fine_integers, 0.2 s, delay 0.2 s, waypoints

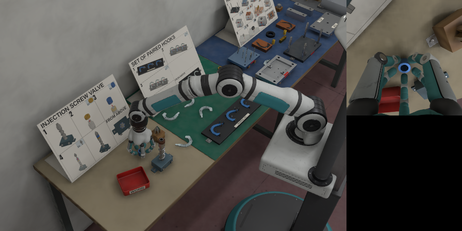R 687 276 29, 0 0 -100, -98 20 0, 38, tips 0 -27 147, 26 -8 147, 16 22 146, -16 22 146, -26 -8 146. Base. Camera -34 1264 1512, 34 -61 -72, -87 -49 0
68695,27617,2940,-19914,24277,-75,3816,0,-2718,14684,2573,-849,14674,1576,2186,14646,-1589,2196,14647,-2578,-836,14620,0,0,0

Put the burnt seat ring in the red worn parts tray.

68675,27524,6397,-19923,24288,-68,3907,0,-2718,14693,2684,-814,14703,1600,2236,14681,-1592,2132,14583,-2678,-836,14620,-5,-56,0
